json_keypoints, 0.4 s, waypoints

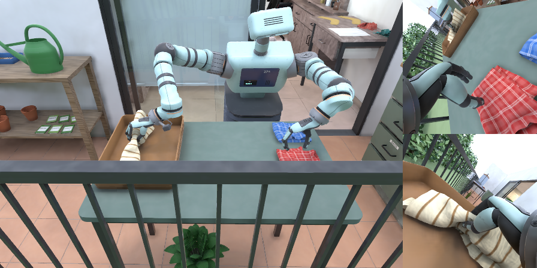R 645 -539 873, 19 -36 -91, 5 -93 37, 0, tips 11 34 104, 14 46 105, 4 47 105. L 703 52 902, 12 2 -99, -3 100 2, 49, tips 13 -8 104, 17 -70 105, 3 -70 105. Base. Camera 1407 -240 1468, -81 -4 -59, -4 100 -2
{"right": {"points": [621.7, -496.3, 982.7, 644.2, -530.2, 869.3, 645.2, -548.7, 876.8], "thumb": [11.3, 34.0, 103.6], "index": [13.7, 46.2, 104.7], "middle": [4.0, 46.7, 104.6]}, "left": {"points": [689.2, 48.6, 1020.9, 702.2, 86.2, 902.5, 704.4, 17.0, 901.1], "thumb": [13.0, -8.3, 104.4], "index": [17.5, -70.4, 105.0], "middle": [3.3, -70.2, 104.9]}, "base": [0.0, 0.0, 0.000]}

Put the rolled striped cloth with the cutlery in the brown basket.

{"right": {"points": [628.6, -456.3, 967.7, 644.3, -481.5, 851.0, 645.4, -500.5, 857.0], "thumb": [14.9, 53.1, 94.7], "index": [16.1, 32.3, 98.9], "middle": [3.6, 41.6, 102.4]}, "left": {"points": [689.0, 48.9, 1021.1, 702.1, 86.6, 902.7, 704.3, 17.0, 901.2], "thumb": [13.2, -8.1, 104.4], "index": [17.2, -70.0, 105.0], "middle": [3.4, -69.6, 104.9]}, "base": [0.1, 0.1, 0.000]}
